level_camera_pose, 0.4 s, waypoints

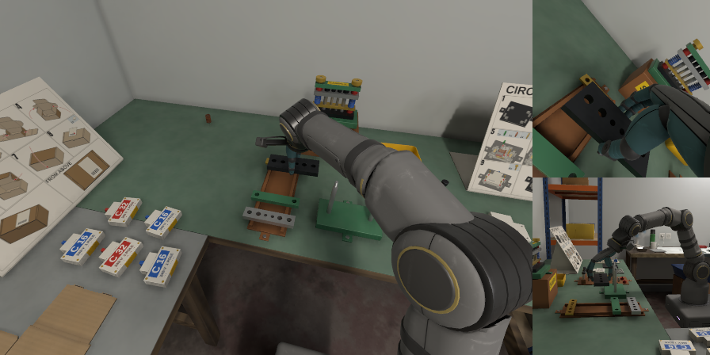R 71 431 509, 0 100 0, 20 1 98, 46, tips 13 9 105, 18 68 105, 3 68 105. Base. Camera 1345, 0 69 73, 100 0 0
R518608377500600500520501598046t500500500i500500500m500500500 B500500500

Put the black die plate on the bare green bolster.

R549595356500600499522501597031t502529493i500480496m500489497
